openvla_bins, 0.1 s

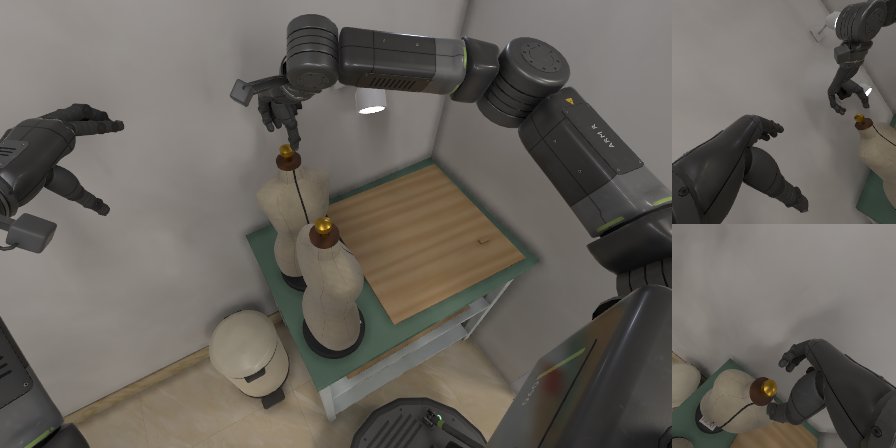R -100 -172 662, 2 57 82, -59 -66 47, 56, tips 14 9 124, 24 80 126, 7 80 125, -10 40 66, -22 39 58. L -316 -79 480, 12 4 99, -11 99 -3, 96, tips 15 12 123, 21 -106 124, 4 -106 125, -13 -107 122, -28 -104 102. Base. Camera 1640, -3 -60 -80

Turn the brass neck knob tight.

144 125 127 123 123 129 139 128 128 128 128 128 128 128 128 128 128 128 128 128 128 128 128 128 128 128 128 128 255 128 128 128 128 128 128 128 128 128 128 128 128 128 128 128 128 128 128
